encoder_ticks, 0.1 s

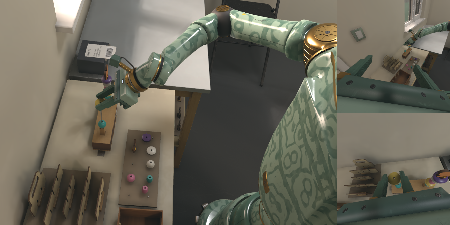R joints 72 44 -78 100 51 -68 -102, 632 -201 221, 74 9 -67, 13 -99 1, 32. L joints -2 63 47 137 -92 77 -52, 375 286 487, 63 -70 -34, -78 -53 -34, 110. Torso joints 337. Camera 497 376 953, -7 -61 -79, -99 -4 12
2871,2549,1163,3186,2624,1272,887,32,2030,2767,2588,3607,1004,2923,1459,110,337

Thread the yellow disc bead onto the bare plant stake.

2858,2546,1160,3176,2604,1288,887,26,2030,2767,2587,3606,1004,2923,1459,110,337
